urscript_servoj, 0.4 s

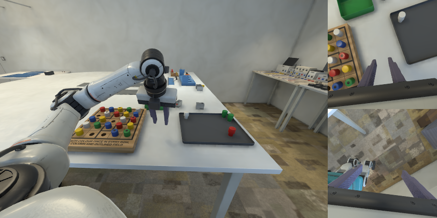R joints 2 140 25 94 -36 104 -158, 328 -339 275, 0 0 -100, 0 -100 0, 128. L joints 84 69 -56 120 -101 113 75, 434 378 91, 31 21 -93, 54 -84 -2, 38. Torso joints 376. Base. Head 45 28. Camera 135 64 374, 63 62 -47, 70 -71 0
servoj([0.0433, 2.4349, 0.4305, 1.6477, -0.6325, 1.8236, -2.7537]) # right
rq_move(0) # right
servoj([1.4594, 1.2076, -0.9738, 2.0896, -1.7634, 1.9647, 1.3132]) # left
rq_move(179) # left
set_torso([0.376])
set_base([0.000, 0.000, 0.0000])
set_head([0.7792, 0.4833])

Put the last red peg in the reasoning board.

servoj([0.0419, 2.4337, 0.4325, 1.6466, -0.6327, 1.8251, -2.7531]) # right
servoj([1.6209, 0.8943, -1.2069, 1.8115, -1.8142, 1.8420, 1.2013]) # left
